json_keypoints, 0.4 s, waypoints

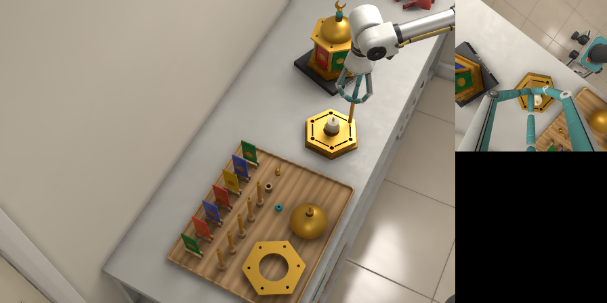R 435 -501 998, 0 0 -100, 0 100 0, 1, tips 0 -7 199, 6 3 199, -6 3 199. Base. Camera 268 535 2274, 28 -48 -83, -91 -40 -8
{"arm": {"points": [435.2, -501.4, 1118.5, 434.6, -511.6, 998.5, 434.7, -490.7, 998.5], "thumb": [0.0, -7.4, 198.9], "index": [5.7, 3.2, 199.1], "middle": [-6.0, 3.0, 199.3]}, "base": [0.0, 0.0, 0.000]}

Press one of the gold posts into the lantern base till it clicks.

{"arm": {"points": [435.3, -504.8, 1099.8, 434.6, -514.5, 979.8, 434.7, -493.1, 979.9], "thumb": [0.0, 3.5, 195.1], "index": [-7.3, -5.5, 193.1], "middle": [6.7, -5.1, 193.6]}, "base": [0.0, -0.1, 0.000]}
